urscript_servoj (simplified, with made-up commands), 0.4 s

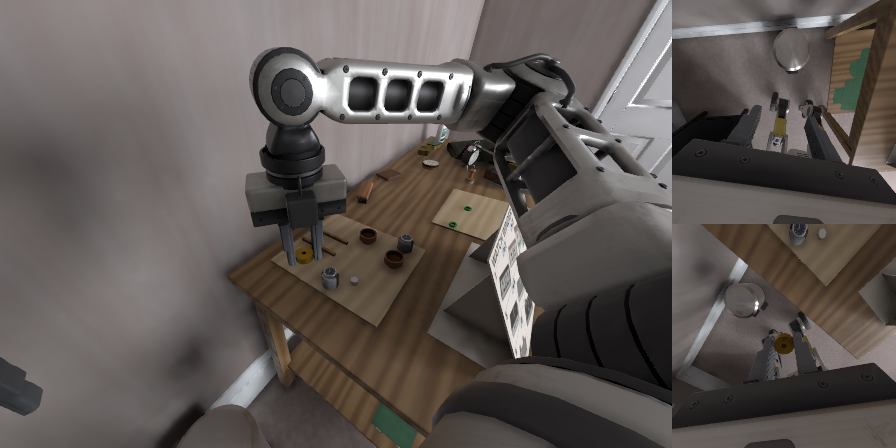R joints 113 49 -93 122 110 -94 94, 344 -164 1085, 0 0 -100, -34 -94 0, 26. L joints 116 49 -100 123 -71 89 -107, 344 164 1066, 0 0 -100, 1 -100 0, 61. Torso joints 432. Base. Head -36 36. Camera 111 -52 1321, 65 -48 -59, -59 -81 0
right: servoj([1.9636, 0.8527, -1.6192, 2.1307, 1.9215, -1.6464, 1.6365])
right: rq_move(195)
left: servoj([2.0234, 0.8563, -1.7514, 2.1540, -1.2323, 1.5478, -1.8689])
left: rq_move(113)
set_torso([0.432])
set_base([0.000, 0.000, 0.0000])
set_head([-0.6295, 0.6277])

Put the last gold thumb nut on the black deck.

right: servoj([1.9629, 0.8536, -1.6182, 2.1294, 1.9212, -1.6463, 1.6343])
right: rq_move(255)
left: servoj([2.0234, 0.8555, -1.7512, 2.1539, -1.2321, 1.5478, -1.8681])
set_base([0.000, 0.000, -0.0252])
